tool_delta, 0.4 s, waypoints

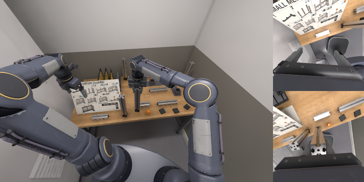R 8 509 444, 0 100 0, 99 0 -16, 40. L -370 470 392, 0 100 0, 95 0 -30, 110. Base. Camera 839, 0 75 66, 100 0 0

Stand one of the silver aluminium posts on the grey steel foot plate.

R500500499500500501460 L499499500500500500500 B505497504
